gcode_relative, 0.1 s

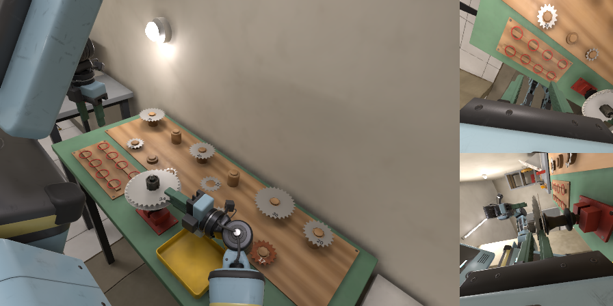R 401 -64 132, -17 99 1, 1 1 -100, 12. L 377 279 202, 1 0 -100, 34 -94 1, 52. Base. Camera 139 -455 652, 61 49 -62, 69 -72 10

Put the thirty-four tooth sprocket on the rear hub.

T1 G91 G1 X0.0 Y0.0 Z0.0 A0.0 B0.0 C0.0 S13.9
T2 G91 G1 X3.1 Y-5.9 Z-7.6 A0.1 B0.1 C3.9 S52.3
